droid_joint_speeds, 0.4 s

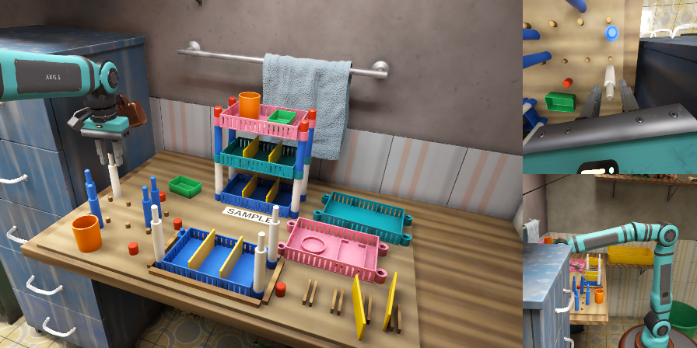R joints -26 1 102 0 77 2, 599 263 128, 0 0 -100, -41 91 0, 32. Camera 111 -514 563, 75 46 -48, 55 -84 5

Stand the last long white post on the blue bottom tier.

[0.00, 0.00, 0.00, 0.00, 0.01, 0.00, 1.00]
